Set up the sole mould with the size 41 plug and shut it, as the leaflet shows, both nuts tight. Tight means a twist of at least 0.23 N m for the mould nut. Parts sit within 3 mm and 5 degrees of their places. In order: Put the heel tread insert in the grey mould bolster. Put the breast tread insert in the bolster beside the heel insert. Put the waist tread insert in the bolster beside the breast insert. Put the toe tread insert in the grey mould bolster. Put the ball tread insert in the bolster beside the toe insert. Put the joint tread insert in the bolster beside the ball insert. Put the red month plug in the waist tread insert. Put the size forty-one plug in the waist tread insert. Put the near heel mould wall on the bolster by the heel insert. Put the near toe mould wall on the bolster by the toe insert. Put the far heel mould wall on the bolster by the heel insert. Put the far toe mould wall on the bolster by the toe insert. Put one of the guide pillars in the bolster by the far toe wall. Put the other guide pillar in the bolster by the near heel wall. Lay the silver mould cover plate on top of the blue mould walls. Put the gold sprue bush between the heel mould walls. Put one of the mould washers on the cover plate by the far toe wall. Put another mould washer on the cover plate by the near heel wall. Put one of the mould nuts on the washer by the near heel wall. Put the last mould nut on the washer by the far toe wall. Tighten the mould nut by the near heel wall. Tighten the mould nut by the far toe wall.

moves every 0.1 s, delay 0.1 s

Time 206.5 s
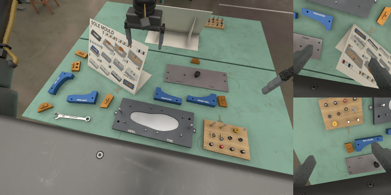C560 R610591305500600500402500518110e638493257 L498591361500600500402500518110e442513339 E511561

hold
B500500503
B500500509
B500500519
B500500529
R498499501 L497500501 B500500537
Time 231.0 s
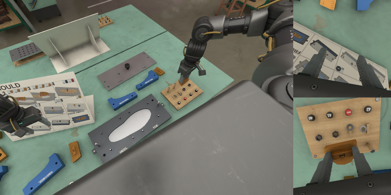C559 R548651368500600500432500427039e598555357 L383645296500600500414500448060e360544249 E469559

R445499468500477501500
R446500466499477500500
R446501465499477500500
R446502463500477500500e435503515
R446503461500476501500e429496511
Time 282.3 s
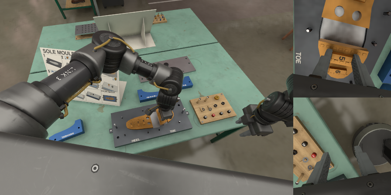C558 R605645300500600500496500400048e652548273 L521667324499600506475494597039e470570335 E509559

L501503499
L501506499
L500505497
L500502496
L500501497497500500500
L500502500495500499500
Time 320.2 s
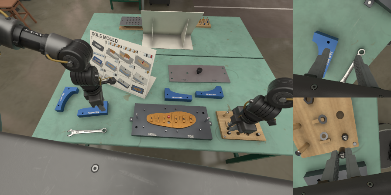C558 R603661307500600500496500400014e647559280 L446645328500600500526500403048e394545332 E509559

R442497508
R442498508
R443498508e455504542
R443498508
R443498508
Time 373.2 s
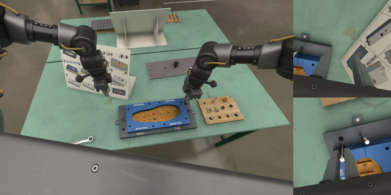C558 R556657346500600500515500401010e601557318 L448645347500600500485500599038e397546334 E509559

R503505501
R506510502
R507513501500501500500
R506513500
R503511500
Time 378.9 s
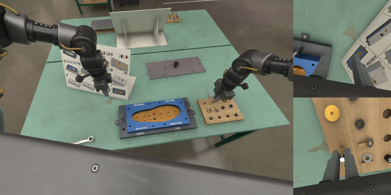C558 R601668351500600500515500401010e621562306 L448645347500600500485500599038e397546334 E509559

R500477500e505480498
R500469500
R500472499
R500481500
hold
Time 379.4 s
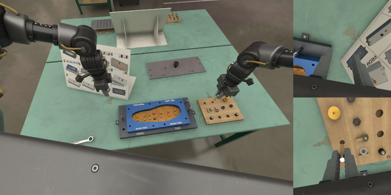C558 R601658351500600500515500401010e624554306 L448645347500600500485500599038e397546334 E509559

hold
hold
hold
B500500501
B502500507
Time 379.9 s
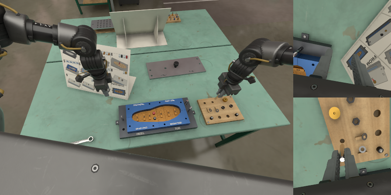C558 R601656351500600500515500401010e624553305 L448645347500600500485500599038e397546334 E509559

B505500519
R499500501 L499501500 B509500533
R497500502 B513501546
L497501501 B516501557
R497499502500499499500 B518501565
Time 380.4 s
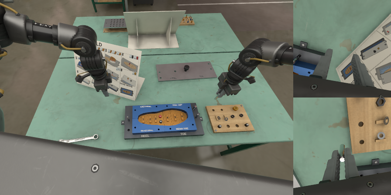C558 R600656351500600500515500401010e623553306 L448645347500600500485500599038e397546334 E509559

R499499501 B519501570
B520501575
L499500499 B520501575
B521502574
B520501571
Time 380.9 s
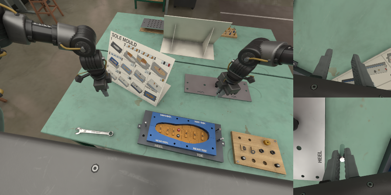C558 R600656352501600500515500401010e623553306 L448645347500600500485500599038e397546333 E509559

B517501562
B514501552
B511501541
L502499499 B508501529
R502500498 B504500515
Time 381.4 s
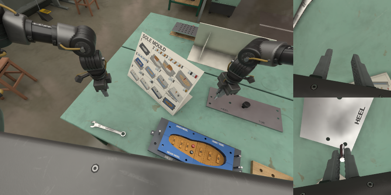C558 R600656352501600500515500401010e624553306 L448645347500600500485500599038e397546333 E509559

R502500498 L503499500
R502500498 L502499499
hold
hold
hold
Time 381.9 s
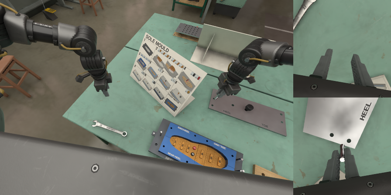C558 R601656351501600500515500401010e624553306 L448645348500600500485500599038e397546334 E509559

hold
hold
hold
R497498493500501500500
R493496484500502500500
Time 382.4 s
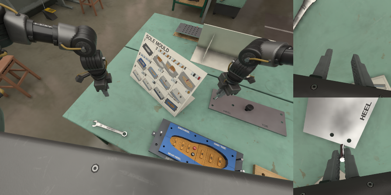C558 R601656351501600500515500401010e624553306 L448645347500600500485500599038e397546334 E509559

R486492471500504500500
R480489460500506500500
R475486454500508500500
R472486453499508501500e510492492
R468487455499508501500
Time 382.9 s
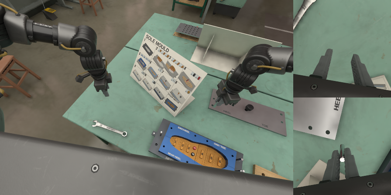C558 R592651334501600501506501400010e630551300 L448645347500600500485500599038e397546334 E509559

R466489456499508500500
R462491457499508500500
R461493459499509500500
R458495461499509500500
R456497465500509500500e465502528
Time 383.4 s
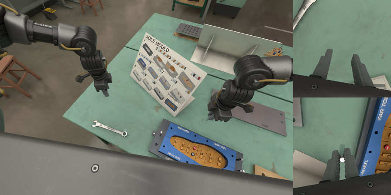C558 R572646310501600500489500401010e625550305 L448645347500600500485500599038e397546334 E509559

R453500468500509500500
R450502471500509501500
R448504474499509501500e436505531
R449506477499509500500e428498530
R448507481500509500500e426502524
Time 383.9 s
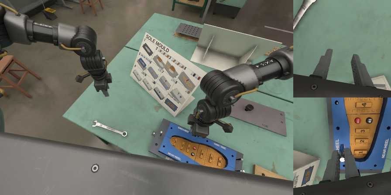C558 R550647297500600500476500403010e604552317 L448645347500600500485500599038e397546334 E509559

R446507484500508500500e430508517
R445507487500508501500e433511509
R445507490500508501500
R448510493500508501500
R454512495500507500500
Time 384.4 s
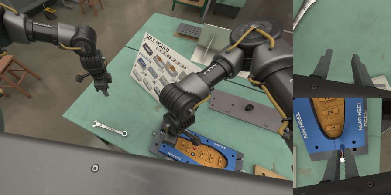C558 R521651289500600500461500408010e563557324 L448645347500600500485500599038e397546334 E509559

R468515497500505500500
R482514498
R493510500
hold
hold
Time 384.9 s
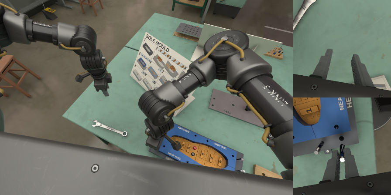C558 R511657289500600500457500410010e554562323 L448645347500600500485500599038e397546334 E509559

hold
hold
R503504498
R506509496
R507513495
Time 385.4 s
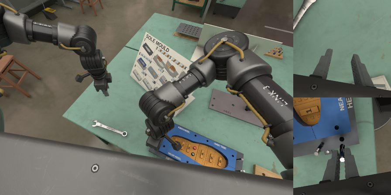C558 R512658288500600500457500410010e555564323 L449645347500600500485500599038e397546334 E509559

R505513496
R503511498
R501508499
R500504500
hold
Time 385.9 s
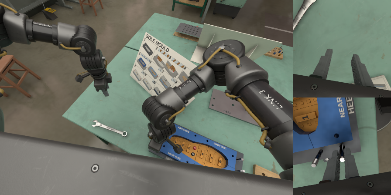C558 R514663287500600500457500410010e556568322 L448645347500600500485500599038e397546334 E509559

hold
hold
R500504500
R500508500
R500509500
R500507500
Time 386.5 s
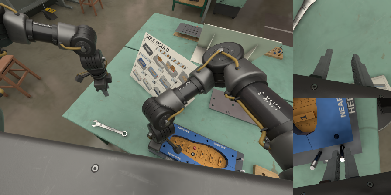C558 R514665287500600500457500410010e556570322 L448645347500600500485500599038e397546334 E509559

R500505500
R500502500500501500512
hold
R500500499500500500500
hold
hold
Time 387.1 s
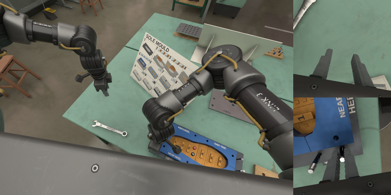C558 R514667287500600500456500410010e556572321 L448645347500600500485500599038e397546334 E509559

hold
hold
hold
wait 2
R500492500
R500482500500500500535e497483503
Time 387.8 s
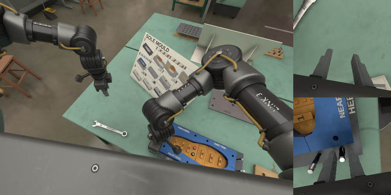C558 R514667287500600500456500410022e556571321 L448645347500600500485500599038e397546334 E509559

R501469501e497471505
R504463501e500464506
R514471505e514473505
R527485510e531484504
R542496516
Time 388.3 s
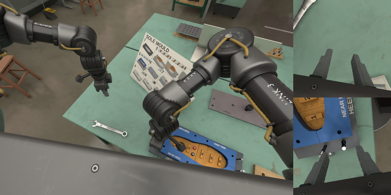C558 R516654288500600500457500410058e558560324 L449645348500600500485500599038e398546334 E509559

R552501519
R556503521
R556503521500499500500
R556503521
R556503521e566492478
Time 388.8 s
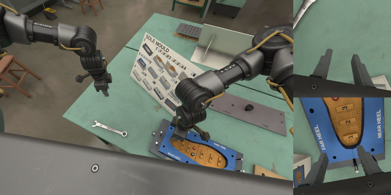C558 R539654297500600500457500410057e588557322 L448645347500600500485500599038e397546333 E509559

R556503521
R557503521
R556503521
R556502521
R556502521500499500500
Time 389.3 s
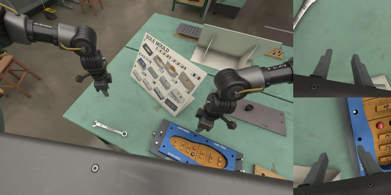C558 R567655309500600500457500410057e619554309 L448645347500600500485500599038e397546334 E509559

R555503521e535491470
R554504521e529495472
R555503522e528503470
R555504521
R555504521
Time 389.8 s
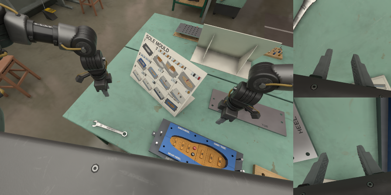C558 R598657321500600500458500409057e640553290 L448645347500600500485500599038e397546334 E509559

R555505521
R556504521501499500500
R555504521
R555504521
R554504521500500499500e496503505
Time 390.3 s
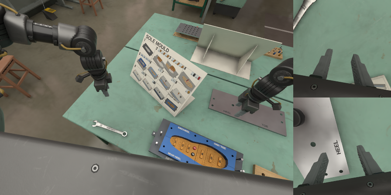C558 R623659331499600500459500409057e644554285 L448645347500600500485500599038e397546334 E509559

R551504520e492503510
R540503517e492506509
R526502511e495510505
R512501504
R505500501
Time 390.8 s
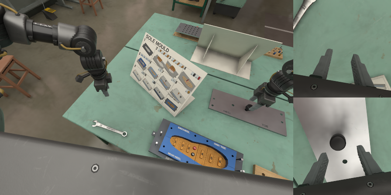C558 R646661340500600500459500409057e641557289 L448645347500600500485500599038e397546333 E509559

hold
hold
R499500500
hold
R500501500
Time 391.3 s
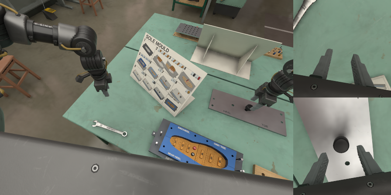C558 R646661340500600500459500409057e641557289 L448645347500600500485500599038e397546334 E509559

R501506499
R503513499500499500500
R504523499
R504528499
R503525498
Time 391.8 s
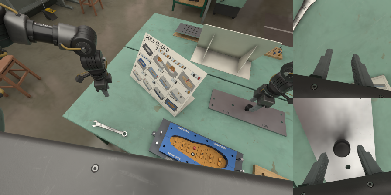C558 R647666340500600500460500408057e639561290 L448645347500600500485500599038e397546334 E509559

R501516499
R500508500
hold
hold
hold
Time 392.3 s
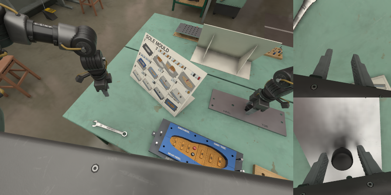C558 R648674340500600500460500408057e637567291 L448645347500600500485500599038e397546334 E509559

R501499500500500500460
R500499500500500500460
R500500499500500500460
R500500499500500500460
R500500500500500500464
hold
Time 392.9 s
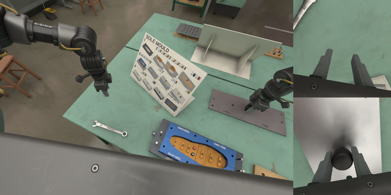C558 R648674339500600500460500408035e637566291 L448645347500600500485500599038e397546334 E509559

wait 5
R500495500
R500488500
R500475500
R499460501
R498452501
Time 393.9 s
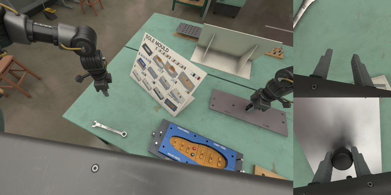C558 R647670338500600499460499408035e638562288 L448645347500600499485500599038e396546333 E509559

R497449500
R498460500
R499472501
R499486500
Re500492499
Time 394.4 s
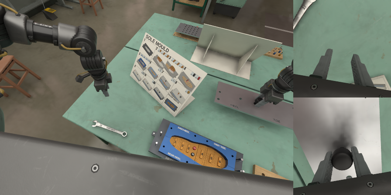C558 R648654339500600499460500408035e643553286 L448645347500600500485500599038e397546333 E509559

hold
hold
R498492499
hold
R499493499
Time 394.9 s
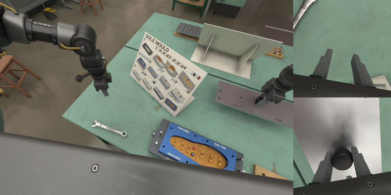C558 R648653339500600500460500408035e642552286 L448644347500600500485500599038e397546333 E509559

R498492498
hold
hold
hold
hold
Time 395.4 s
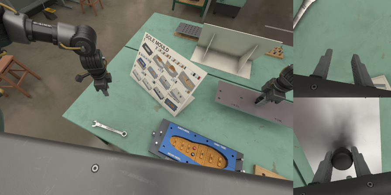C558 R647653339500600500460500408035e643551286 L448644347500600500485500599038e397546333 E509559

B499500499
B492500495
B479500487
B465501477
R499490491 B454501468
L499496491 B445502464
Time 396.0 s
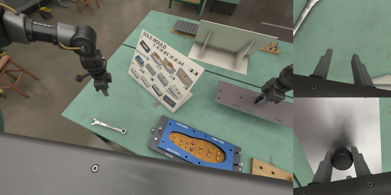C559 R647653337500600499460499408035e644551276 L448645345500600499485501599038e397546327 E509558

B441502462
R498491493 L498498494 B441502463
B446502467
B455501473
R497497508 B468501481
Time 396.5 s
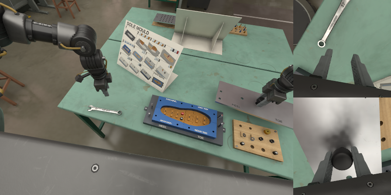C558 R648652339500600500460500408035e643552288 L448644348500600500485499599038e397546336 E509559

R497495507 L498502503 B482500490
hold
hold
hold
hold
